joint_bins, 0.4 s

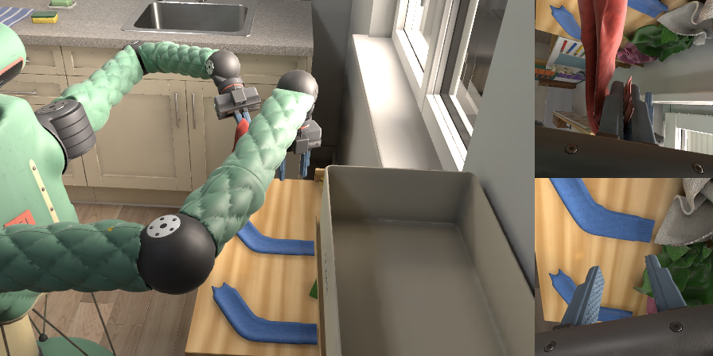R joints 104 1 -85 88 -77 95 -38, 656 289 227, 0 0 -100, 81 59 0, 44. L joints 106 103 -87 139 112 -51 159, 515 395 240, 55 -60 -57, 78 61 12, 4. Torso joints 463. Camera 897 -750 933, -23 79 -56, 96 29 3

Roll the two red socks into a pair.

128 128 128 128 128 128 128 102 128 128 128 128 128 128 128 0 128
